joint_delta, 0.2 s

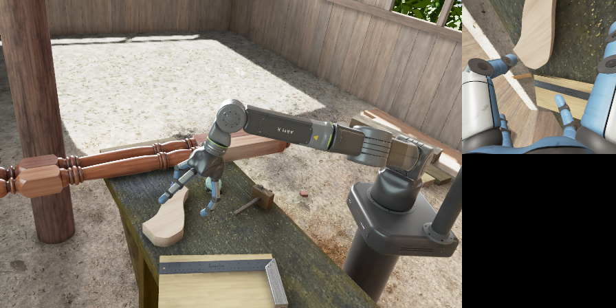R joints -43 66 -77 53 -105 -76 33, 712 201 956, 35 15 -93, -72 68 -16, 97, tips 0 -57 147, 115 0 129, 0 57 147, -115 0 129. Camera 725 1014 1592, -11 -85 -51, -99 6 12

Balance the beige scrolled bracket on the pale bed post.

R602533531385503470418501t500500500i500500500m500500500r500500500
